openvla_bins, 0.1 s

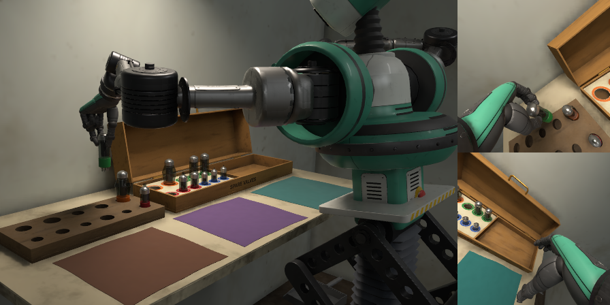R 211 -145 1493, -2 98 21, -73 -16 66, 96, tips 15 -12 123, 21 106 124, 4 106 125, -13 107 122, -28 104 102. L -323 -30 1162, -3 98 21, 76 16 -63, 22, tips 15 -29 124, 23 -66 126, 6 -65 126, -10 -43 56, -22 -42 51. Base. Camera 1209, 2 -98 -21

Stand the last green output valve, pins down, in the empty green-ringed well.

128 128 128 128 128 128 255 128 128 128 128 128 128 128 128 128 128 128 128 128 128 128 139 125 142 128 132 129 19 129 127 127 128 128 128 128 128 128 128 128 128 128 128 128 128 128 128
